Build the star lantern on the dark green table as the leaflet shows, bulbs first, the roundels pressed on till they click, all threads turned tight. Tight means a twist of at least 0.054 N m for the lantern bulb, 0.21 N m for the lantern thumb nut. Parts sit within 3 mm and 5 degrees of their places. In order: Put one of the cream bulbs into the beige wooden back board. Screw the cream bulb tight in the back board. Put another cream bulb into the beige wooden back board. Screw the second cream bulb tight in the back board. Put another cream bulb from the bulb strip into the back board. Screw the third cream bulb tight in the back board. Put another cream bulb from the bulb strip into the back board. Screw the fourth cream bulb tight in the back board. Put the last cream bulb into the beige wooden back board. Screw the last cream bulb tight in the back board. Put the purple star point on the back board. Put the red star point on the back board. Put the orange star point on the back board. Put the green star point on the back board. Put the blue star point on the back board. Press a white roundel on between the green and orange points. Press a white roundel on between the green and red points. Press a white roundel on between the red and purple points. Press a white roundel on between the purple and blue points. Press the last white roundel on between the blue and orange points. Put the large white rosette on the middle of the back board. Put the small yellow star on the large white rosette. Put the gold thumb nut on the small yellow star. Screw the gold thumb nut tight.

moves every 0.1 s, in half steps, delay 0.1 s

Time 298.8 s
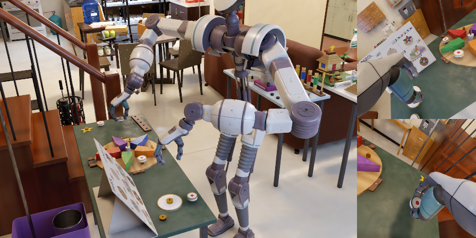C525 R402733751500600500404500470036t521529653i531585654m505586654e461617849 L485710595500600500597500524054t521480653i530405654m506405655e621654567

R480492365500460500500
R483494364497460501500
R483494364497460501500
R483496364499462502500
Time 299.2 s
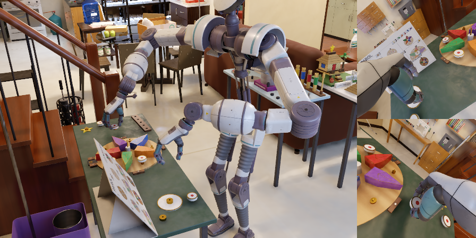C525 R398732722501600500417501444036t521529653i531585654m505586654e454637838 L485710595500600499597500524054t521480653i530405654m506405655e620654567

R481498363499464502500
R481500368499464502500e458566410
R483504379497468501500
R486508395497476501500
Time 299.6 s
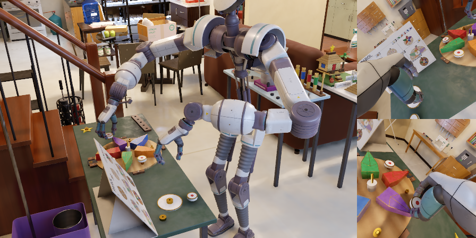C525 R394732693500600500435501424036t521529653i531585654m505586654e445652819 L484710595500600499597500524054t521480653i530405654m506405655e620654567

R493518426499484502500
R495522457499490502500
R498520482
R500512496
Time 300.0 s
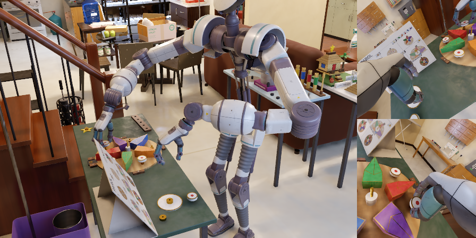C525 R393736682500600500442500419036t521529653i531585654m505586654e442658809 L484710595500600500597500524054t521480653i530405654m506405655e621654567

R499506502
R499504502
hold
hold
